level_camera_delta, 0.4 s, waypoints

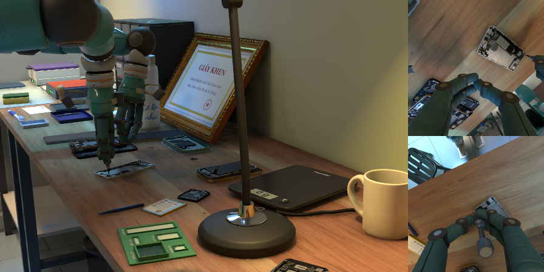R -221 330 1169, 1 100 0, -13 0 99, 3, tips 0 -10 145, 12 8 146, -12 12 145. L -202 335 1324, -20 95 -24, -33 -29 -90, 0, tips 0 4 145, 12 -4 146, -12 -5 146. Base. Camera 391, -1 25 97, 100 2 0

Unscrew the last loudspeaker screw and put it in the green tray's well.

R500498500500500500497t500513494i500495498m500483492 L500500500t500498499i500501499m500501500 B500500500
